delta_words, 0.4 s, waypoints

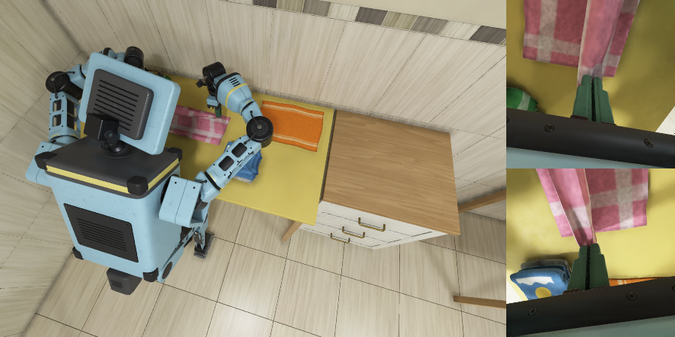R -166 843 682, -5 98 -18, 27 18 95, 2. L -501 843 767, -5 98 -19, -27 -19 -94, 1. Base. Camera 1787, 0 90 43, 100 1 0

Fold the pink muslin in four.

R right 9 down 25 away 28 tipnear 8 tipleft 2 close 2 L right 8 down 25 away 28 tipnear 8 tipleft 2 close 1 B500500500
